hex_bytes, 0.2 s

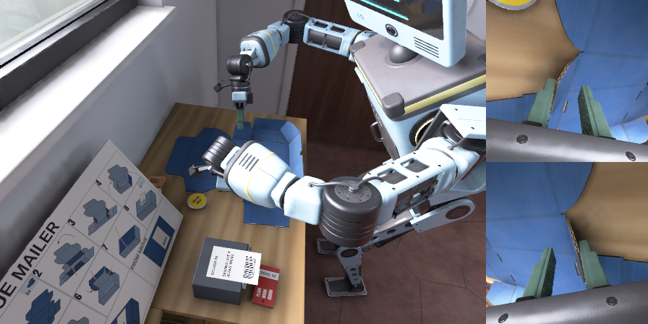R 20 665 878, 6 89 -45, 9 44 89, 30. L -3 667 605, 12 89 43, 8 -44 89, 30. Base. Camera 719, 3 70 72, 100 -4 0

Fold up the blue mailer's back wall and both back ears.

8417CE82F6D571582AC5C83C84682592C7037D5C68800800800
